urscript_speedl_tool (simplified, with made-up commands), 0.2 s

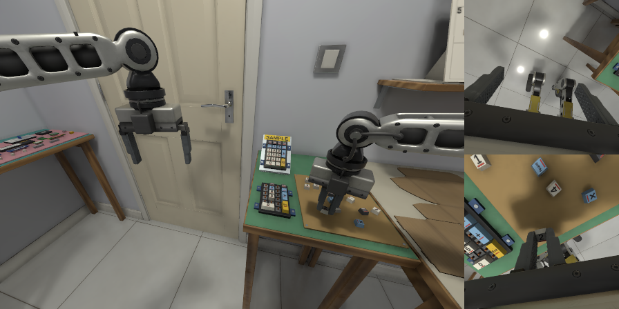R 241 309 282, 0 100 0, 84 -1 -54, 15. L -165 184 316, 0 100 0, 100 0 0, 110. Base. Camera 356, 0 48 88, 100 0 0

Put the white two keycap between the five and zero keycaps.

right: speedl(in_tool([-0.034, -0.208, -0.021, 0.02, -0.02, -0.54]), a=5)
right: rq_move(255)
left: speedl(in_tool([0.000, 0.000, 0.000, 0.00, 0.00, 0.00]), a=5)
left: rq_move(0)
set_base([0.000, 0.000, 0.00])
